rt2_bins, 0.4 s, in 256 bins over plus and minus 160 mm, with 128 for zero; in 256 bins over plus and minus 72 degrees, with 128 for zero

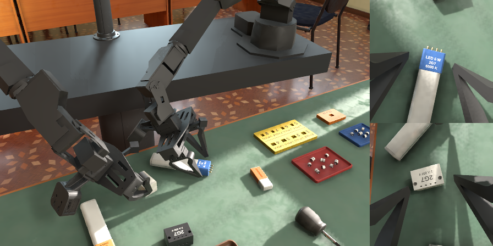R 419 -58 31, -19 52 -83, 94 34 0, 66. L 398 87 21, 28 42 -86, 82 -57 -2, 66. Camera 921 -140 514, -78 29 -56, 35 94 -1

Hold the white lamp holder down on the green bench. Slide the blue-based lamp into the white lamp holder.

0 127 129 122 128 128 128 0 127 127 123 128 128 128 0
